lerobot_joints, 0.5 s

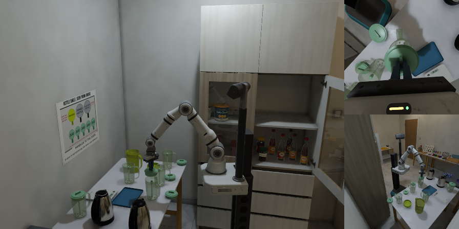R joints 5 30 111 -2 38 48, 557 -45 259, 1 -2 -100, 78 63 0, 7. Torso joints 600. Base. Camera 434 1971 1255, -2 -96 -27, -100 2 -1
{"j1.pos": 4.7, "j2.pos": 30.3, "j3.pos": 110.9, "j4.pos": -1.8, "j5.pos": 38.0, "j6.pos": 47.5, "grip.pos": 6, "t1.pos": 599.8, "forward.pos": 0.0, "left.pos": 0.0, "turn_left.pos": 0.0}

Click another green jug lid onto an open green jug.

{"j1.pos": 1.9, "j2.pos": 33.4, "j3.pos": 115.9, "j4.pos": -12.2, "j5.pos": 26.6, "j6.pos": 59.0, "grip.pos": 0, "t1.pos": 599.8, "forward.pos": -0.1, "left.pos": 0.0, "turn_left.pos": 0.0}
